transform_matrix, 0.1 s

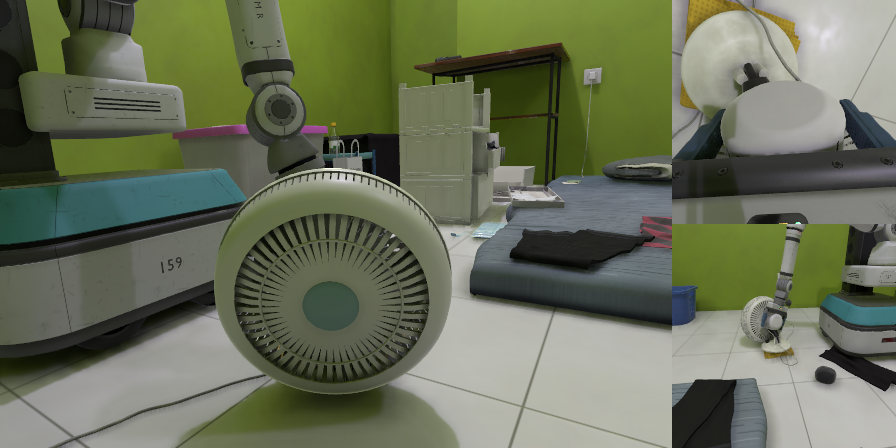R 44 -565 142, 17 -32 -93, 44 -82 37, 110. Camera -417 -866 309, 81 55 -19, 55 -83 -5
matrix: 0.881 0.440 0.174 0.044 0.473 -0.820 -0.323 -0.565 0.001 0.367 -0.930 0.142; gripper: 0.110

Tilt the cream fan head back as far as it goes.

matrix: 0.881 0.439 0.175 0.043 0.473 -0.820 -0.324 -0.565 0.001 0.368 -0.930 0.141; gripper: 0.070
